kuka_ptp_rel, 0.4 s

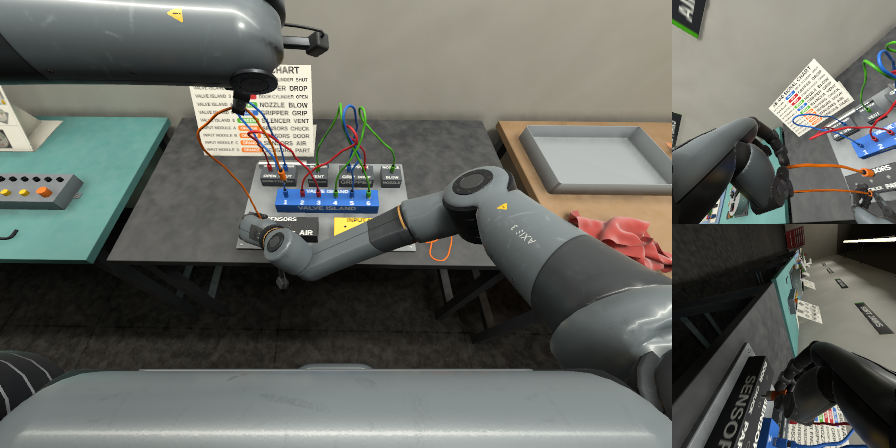R joints 68 15 -109 86 -13 -47 60, 496 193 109, 68 -4 -73, 19 97 12, 4, tips 15 37 122, 24 56 124, 6 60 125, -13 52 121. L joints 99 69 -81 128 72 -103 88, 524 166 449, -10 32 -94, -95 -33 -1, 0, tips 18 -38 108, 24 -52 109, 6 -45 63, -14 -43 56. Torso joints 774. Base. Head 0 57. Camera 119 0 715, 54 0 -84, 0 -100 0

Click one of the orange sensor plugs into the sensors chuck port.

R: PTP_REL {A1 -3.19, A2 0.65, A3 0.55, A4 -4.59, A5 -10.63, A6 1.83, A7 5.76}
R: GRIP(0.0)
L: PTP_REL {A1 -1.06, A2 -2.44, A3 -3.59, A4 -2.31, A5 -3.21, A6 2.82, A7 1.10}
L: GRIP(0.6)
SET_torso({t1 -1.2})
